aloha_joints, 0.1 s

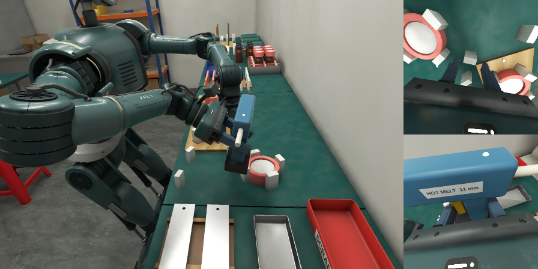R joints 107 66 -121 139 20 -75 -81, 476 -263 192, 86 -13 -49, -15 -99 0, 58. L joints 86 -1 -94 77 -93 84 135, 438 -91 89, 0 -2 -100, -84 54 -1, 46. Torso joints 371. Base. Camera 438 -745 513, -12 84 -52, 99 9 -8
[1.499, -0.025, -1.640, 1.338, -1.621, 1.474, 2.364, 0.42, 1.862, 1.145, -2.109, 2.424, 0.348, -1.309, -1.412, 0.52, 0.371, 0.000, 0.000, 0.000]

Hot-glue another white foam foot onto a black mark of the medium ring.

[1.441, -0.030, -1.684, 1.314, -1.667, 1.418, 2.364, 0.42, 1.864, 1.146, -2.107, 2.427, 0.349, -1.310, -1.412, 0.50, 0.371, 0.000, 0.000, 0.000]
